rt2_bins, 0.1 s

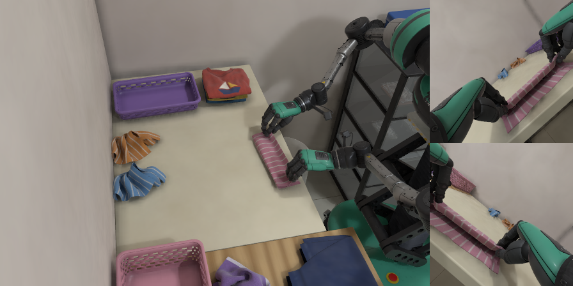R 528 -221 797, 56 10 -82, 81 17 57, 0, tips 13 39 125, 19 52 126, 4 52 126, -13 47 121, -28 49 110. L 513 -29 799, 55 -14 -82, -80 19 -57, 0, tips 15 -39 125, 21 -51 126, 4 -49 126, -13 -47 122, -27 -49 109. Base. Camera 926 780 1772, -15 -70 -69, -98 20 0

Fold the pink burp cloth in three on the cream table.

0 127 128 126 128 128 128 255 128 128 128 128 128 128 128 128 128 128 128 128 128 128 128 127 128 127 127 126 128 254 128 128 128 128 128 128 128 128 128 128 128 128 128 128 128 128 128 128
